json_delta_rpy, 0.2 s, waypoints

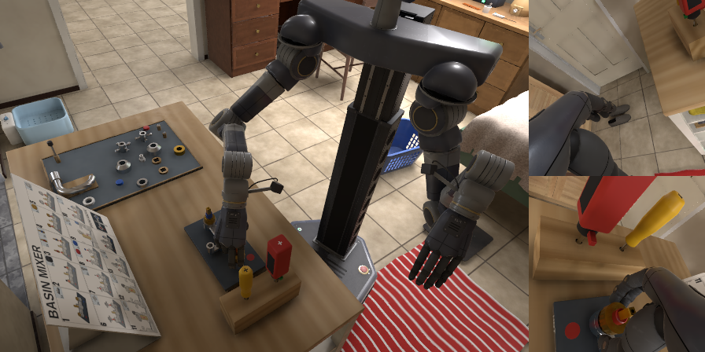R 553 -32 908, -1 -1 -100, 82 57 -1, 42, tips 16 18 124, 24 75 126, 5 75 126, -10 42 57, -22 42 51. L 346 351 1016, 0 0 -100, -100 0 0, 96, tips 15 12 123, 21 -106 124, 4 -106 125, -13 -107 122, -28 -104 102. Base. Camera 937 320 1693, -58 -43 -70, -62 78 4

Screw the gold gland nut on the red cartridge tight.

{"right": {"position": {"x": 0.7, "y": -0.8, "z": 0.3}, "rotation": {"roll": 0.6, "pitch": -0.3, "yaw": 25.5}, "grip": 0.45, "thumb": {"thumb_x": 0.1, "thumb_y": 0.4, "thumb_z": 0.0}, "middle": {"middle_x": 1.0, "middle_y": 0.0, "middle_z": 0.0}, "ring": {"ring_x": 0.0, "ring_y": -1.0, "ring_z": 3.0}, "little": {"little_x": 0.0, "little_y": -1.0, "little_z": 3.0}}, "left": {"position": {"x": 0.1, "y": 0.2, "z": 0.0}, "rotation": {"roll": 0.1, "pitch": 0.0, "yaw": 0.0}}}
